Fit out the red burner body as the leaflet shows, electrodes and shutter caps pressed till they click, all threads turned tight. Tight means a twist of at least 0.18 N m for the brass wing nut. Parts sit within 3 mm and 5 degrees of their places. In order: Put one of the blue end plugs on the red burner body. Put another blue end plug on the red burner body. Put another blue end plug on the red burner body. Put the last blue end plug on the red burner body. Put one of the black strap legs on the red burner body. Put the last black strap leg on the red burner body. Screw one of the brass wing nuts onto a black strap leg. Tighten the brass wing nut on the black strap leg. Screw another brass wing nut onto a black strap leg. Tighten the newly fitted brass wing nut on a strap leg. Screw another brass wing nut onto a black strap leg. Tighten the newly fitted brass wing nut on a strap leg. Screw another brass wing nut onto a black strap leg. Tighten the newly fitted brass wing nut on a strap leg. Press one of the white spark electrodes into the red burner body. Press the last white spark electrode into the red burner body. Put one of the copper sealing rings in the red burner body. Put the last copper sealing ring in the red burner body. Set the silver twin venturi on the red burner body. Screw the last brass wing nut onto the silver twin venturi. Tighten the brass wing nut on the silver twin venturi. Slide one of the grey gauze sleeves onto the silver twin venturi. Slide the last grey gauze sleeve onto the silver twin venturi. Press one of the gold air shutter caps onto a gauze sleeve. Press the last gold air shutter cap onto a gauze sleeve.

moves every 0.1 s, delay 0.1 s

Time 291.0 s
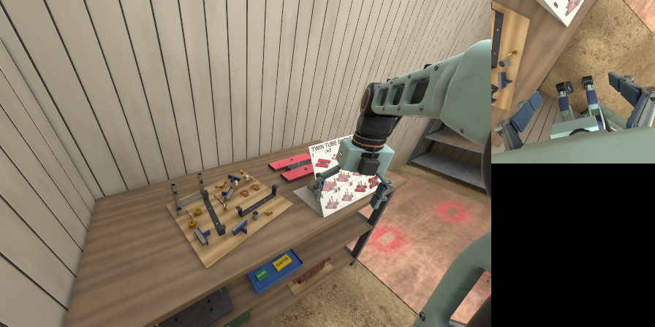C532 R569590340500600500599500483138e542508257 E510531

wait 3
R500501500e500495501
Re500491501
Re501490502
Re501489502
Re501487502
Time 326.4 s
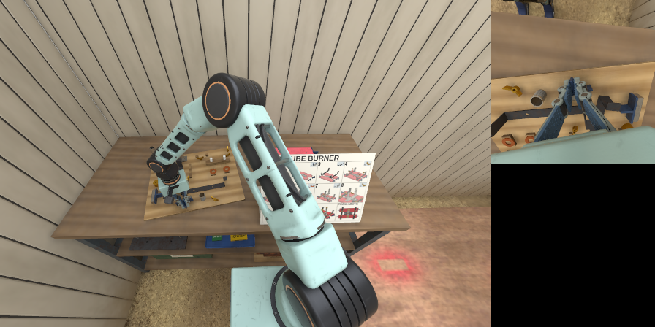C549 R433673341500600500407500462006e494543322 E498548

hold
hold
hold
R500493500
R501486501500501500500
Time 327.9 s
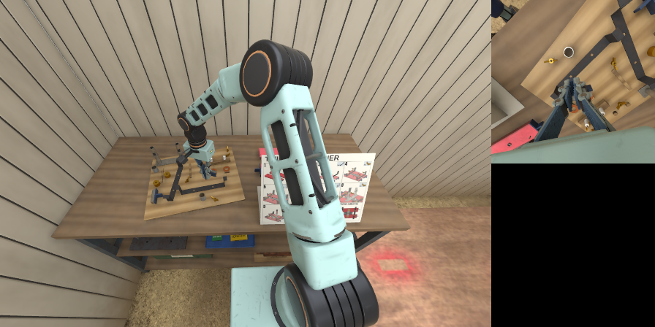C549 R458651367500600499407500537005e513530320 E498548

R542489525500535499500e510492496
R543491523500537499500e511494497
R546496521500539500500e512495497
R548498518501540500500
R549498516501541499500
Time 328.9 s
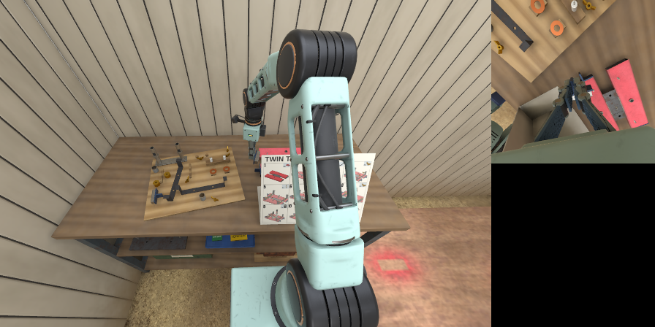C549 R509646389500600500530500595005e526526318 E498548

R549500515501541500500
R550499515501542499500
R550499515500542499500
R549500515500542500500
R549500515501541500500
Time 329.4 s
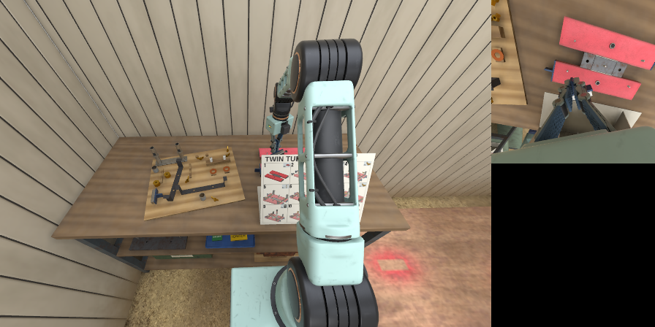C549 R539646399500600500593500537005e533532324 E498548

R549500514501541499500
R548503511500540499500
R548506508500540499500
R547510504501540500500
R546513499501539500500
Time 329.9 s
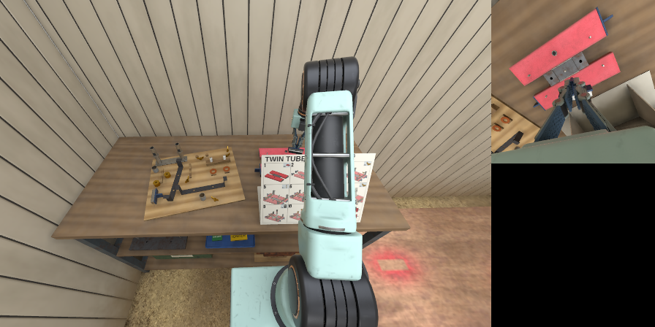C549 R563647404501600499595499468005e539539329 E498548

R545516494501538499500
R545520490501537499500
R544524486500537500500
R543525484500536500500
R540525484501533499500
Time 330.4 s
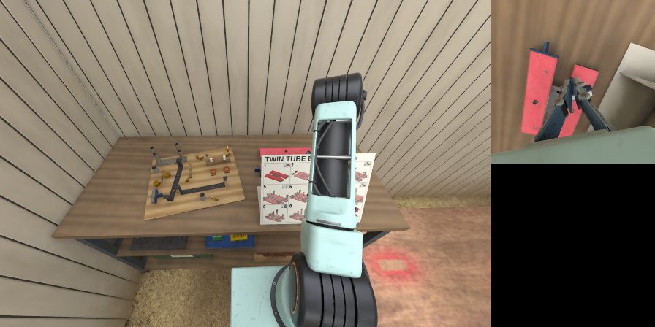C549 R588658401500600500549500413005e548548333 E498548

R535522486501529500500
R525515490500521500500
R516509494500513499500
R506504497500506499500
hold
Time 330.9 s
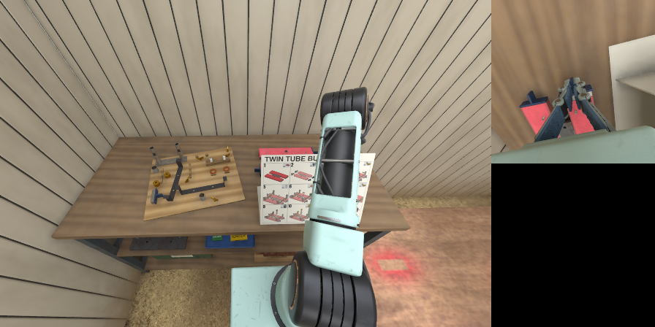C549 R605668394501600500503500400005e555556334 E498548

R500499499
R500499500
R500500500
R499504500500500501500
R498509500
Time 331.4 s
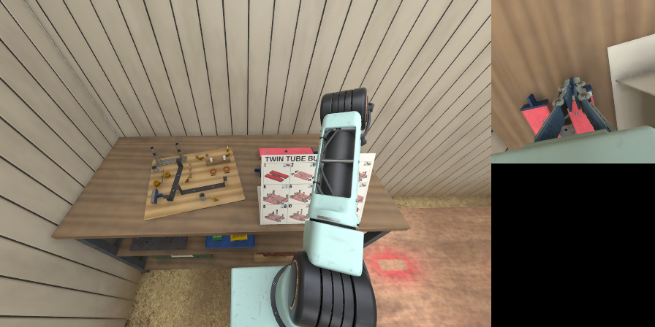C549 R605669394501600500502500400005e556556335 E498548

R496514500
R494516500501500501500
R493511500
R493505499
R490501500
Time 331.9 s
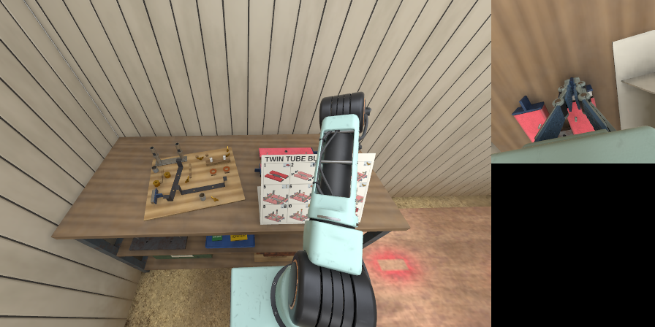C549 R602675394499600501501501400005e555558336 E498548

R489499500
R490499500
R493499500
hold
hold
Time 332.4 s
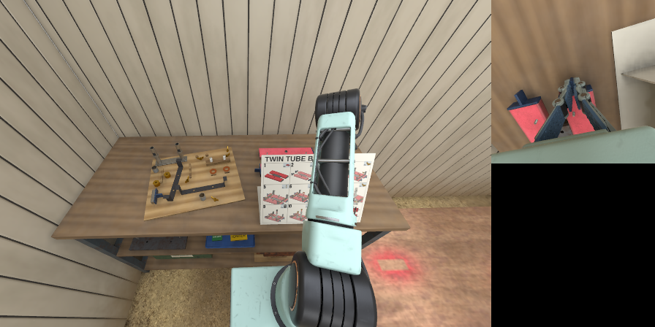C549 R598676394500600501502501400005e553557336 E498548

R498500500500500500510
R499500500
hold
hold
hold
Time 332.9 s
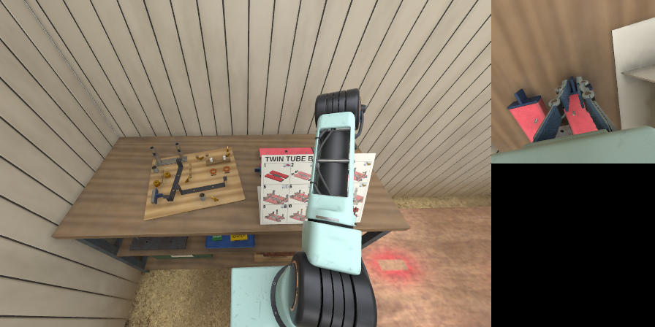C549 R598675394500600501502501400016e553557336 E498548

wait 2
R500495500
R500490500
R499482500
R496475500e491486496
R486474502
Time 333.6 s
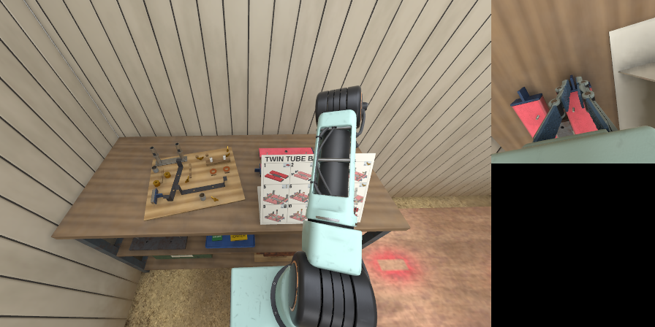C549 R598671394500600501502501400016e552554335 E498548

R473478503500499500506
R461483504499498500500
R452487505
R447489505500499500500
R446490503500498500500
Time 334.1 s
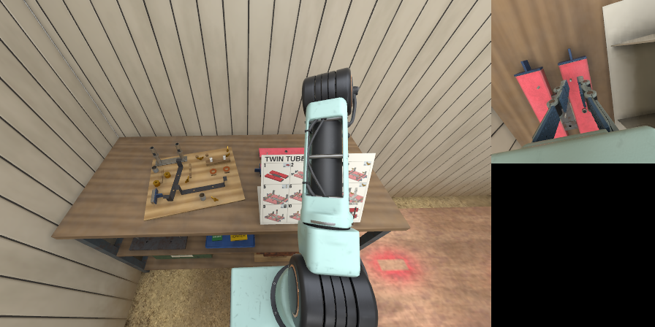C549 R581660396500600501503501400022e540544332 E498548

R446491500
R448493498499499500500
R446495495499498500500
R446497491
R447498489500499501500
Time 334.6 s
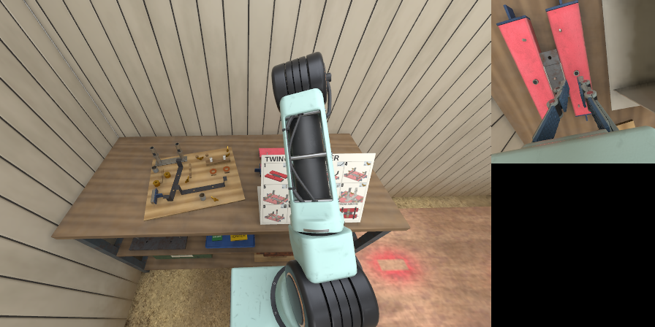C549 R549655394501600501507501400022e520536326 E498548

R447499486500498501500
R447500485
R447500485500499500500
R447500485500498500500
R446500484
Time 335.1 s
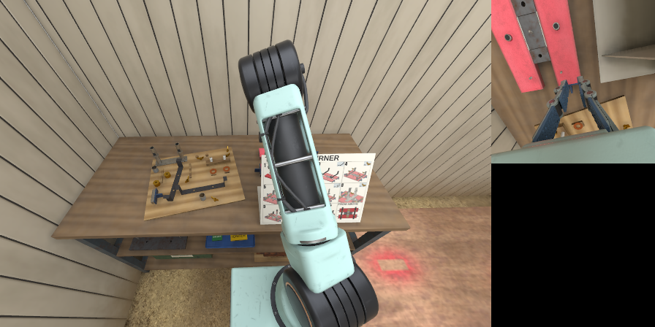C549 R520655387500600501509501400022e506530317 E498548

R446500485499499500500
R448500485499498500500e473500485
R447500485
R447500485
R448500485500499500500
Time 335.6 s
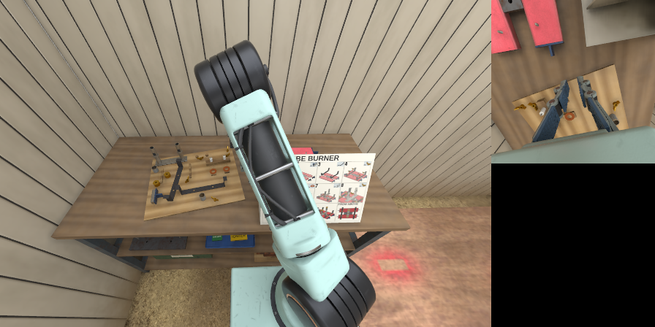C549 R490655378500600501512501401022e491530309 E498548

R447500485500498501500
R447500485500498501500
R447500485500498500500
R448500485
R447500485500499500500
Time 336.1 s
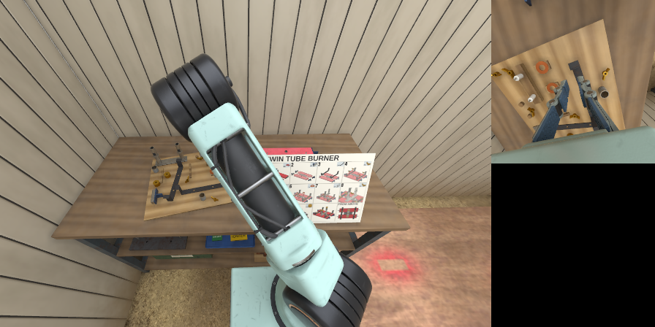C549 R461655370501600501515501401022e479533301 E498548

R448500485500498501500
R447500485500498501500
R447500485
R448501485500499500500
R447500485500498500500
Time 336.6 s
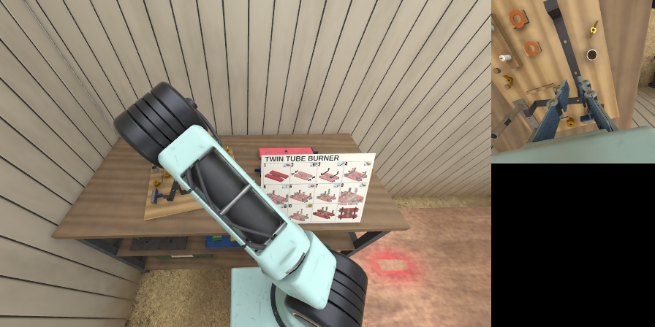C549 R435655362501600501517501401022e470539296 E498548

R446500485500498501500
R446500485500498501500
R450502486
R465512490500499501500
R481522495
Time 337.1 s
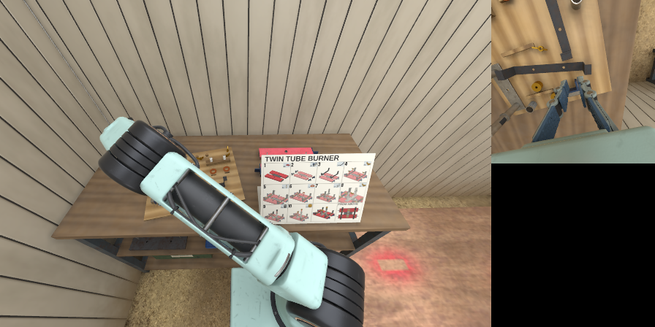C549 R404656353501600500520500402022e458555293 E498548

R493517499
R498506500
hold
hold
R500508500
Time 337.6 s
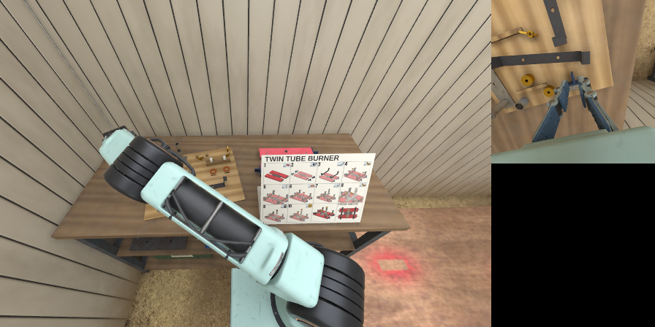C549 R401661353500600501521500402022e457558294 E498548

R501515501
R501519501
R501519501
R500517500
R500514500
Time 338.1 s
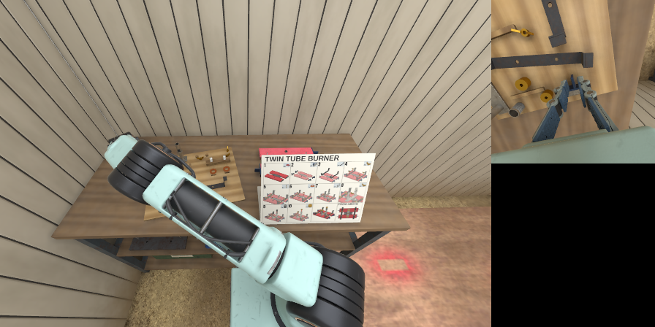C549 R401669353500600500521500402022e456562295 E498548

R500509500
R501505500
R501503500
R500501500499500500500
hold
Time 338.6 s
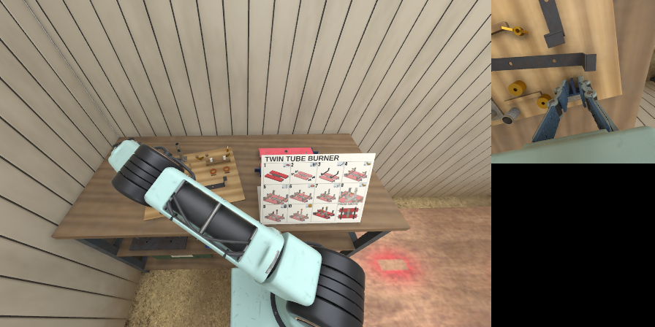C549 R401673353500600500521500402022e456564295 E498548

hold
hold
R500500500500500500478
hold
hold
hold
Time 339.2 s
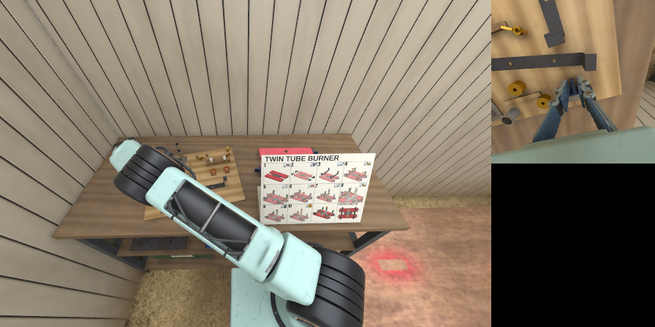C549 R401673353500600500521500402014e456565296 E498548

hold
hold
hold
hold
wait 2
R500493500
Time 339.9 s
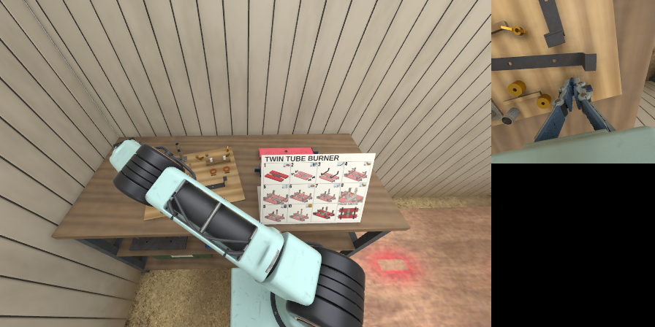C549 R401673353500600500521500402005e456565296 E498548

R501486502500499500500
R506478508500495500500
R513475516500490500500
R522476526500483500500
R528479535500477500500
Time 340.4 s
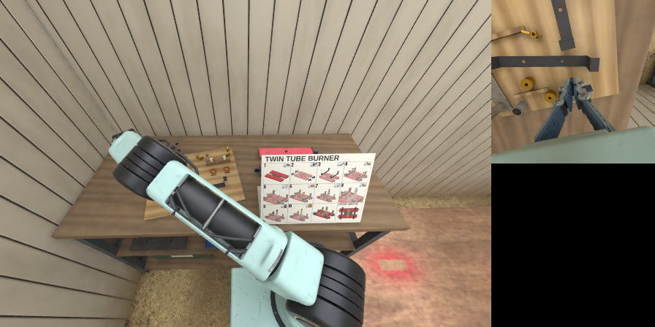C549 R405664358500600500532500405005e460558299 E498548

R532482539499474500500
R534483540500473500500e519495522
R536487537500472500500
R538489535500470500500
R540492533500468500500
